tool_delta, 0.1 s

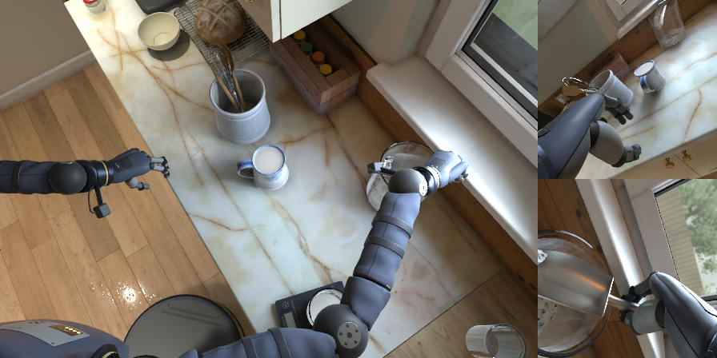R 385 883 337, 51 86 -11, 54 -22 81, 0, tips 16 41 123, 24 52 126, 7 47 123, -10 43 56, -22 42 51. L -343 918 364, 17 98 7, -80 18 -57, 42, tips 15 -18 124, 24 -75 125, 6 -75 125, -10 -41 66, -21 -39 60. Camera 1102, -5 93 36, 100 5 0

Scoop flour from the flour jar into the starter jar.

R483496494505510510500t500524489i497487495m498492495r500500500l501499500 L499501500500500500499t500500500i500500500m500500500r500500499l500500500
